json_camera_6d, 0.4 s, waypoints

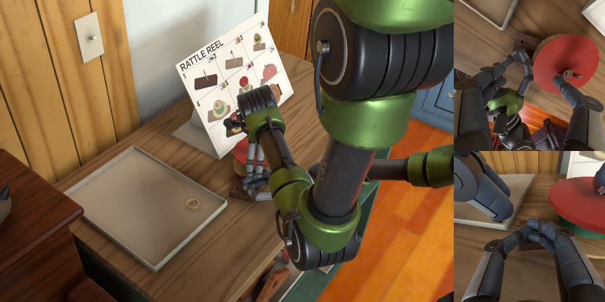R 57 92 1250, -86 1 51, 40 -62 68, 0, tips 0 -4 144, 12 5 146, -12 4 144. L 77 22 1216, 0 74 67, 17 -66 73, 76, tips 0 48 145, 12 -45 147, -12 -46 147. Base. Camera 941, 0 -75 -67
{"right": {"position": [0.057, 0.092, 1.250], "rotation": [-0.319, -0.787, -0.528, 0.400, -0.617, 0.678], "gripper": 0.000, "thumb": [0.000, -0.004, 0.144], "index": [0.012, 0.005, 0.146], "middle": [-0.012, 0.004, 0.144]}, "left": {"position": [0.077, 0.022, 1.216], "rotation": [-0.986, -0.111, 0.122, 0.165, -0.658, 0.735], "gripper": 0.076, "thumb": [0.000, 0.048, 0.145], "index": [0.012, -0.045, 0.147], "middle": [-0.012, -0.046, 0.147]}, "base": [0.000, 0.000, 0.000]}

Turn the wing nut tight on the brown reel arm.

{"right": {"position": [0.058, 0.104, 1.257], "rotation": [-0.338, -0.790, -0.511, 0.400, -0.612, 0.682], "gripper": 0.000, "thumb": [0.000, -0.002, 0.144], "index": [0.012, 0.003, 0.146], "middle": [-0.012, 0.004, 0.145]}, "left": {"position": [0.051, 0.006, 1.235], "rotation": [-0.986, -0.111, 0.121, 0.164, -0.656, 0.737], "gripper": 0.074, "thumb": [0.000, 0.046, 0.145], "index": [0.012, -0.045, 0.147], "middle": [-0.012, -0.046, 0.147]}, "base": [0.000, 0.000, 0.000]}
